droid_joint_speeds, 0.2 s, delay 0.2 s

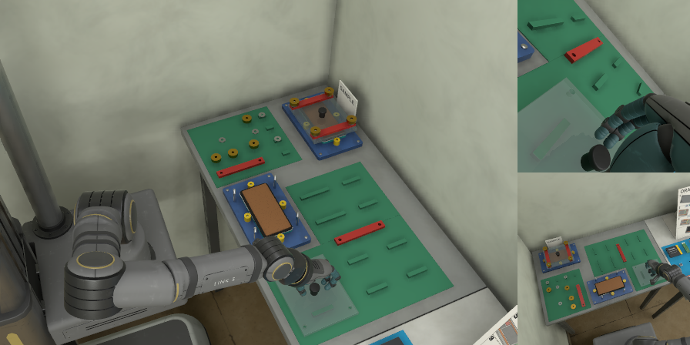R joints 108 60 82 123 -73 32 9, 423 -196 834, 0 0 -100, 100 6 0, 38, tips 13 14 105, 18 65 105, 4 65 105. Torso joints 475. Base. Camera 89 -765 1923, 23 62 -75, 94 -35 0

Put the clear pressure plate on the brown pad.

[0.00, 0.00, 0.00, 0.00, 0.00, 0.00, 0.00, 0.65, 0.000, 0.023, -0.001, 0.000, -0.018, 0.000, 0.000, -0.018, 0.000, 0.000, 0.000, 0.000, 0.00]
